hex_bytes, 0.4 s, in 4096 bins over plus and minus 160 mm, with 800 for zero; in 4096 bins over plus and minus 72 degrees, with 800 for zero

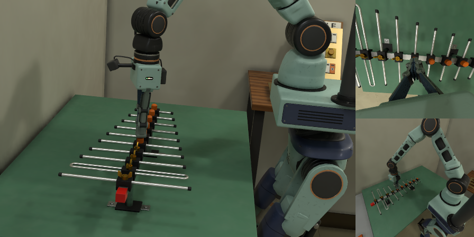R -56 510 1352, -2 100 0, -25 0 97, 0. Base. Camera 658, 3 33 94, 100 -8 0

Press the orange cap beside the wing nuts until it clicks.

8088076FE8067FD800B5C800800800
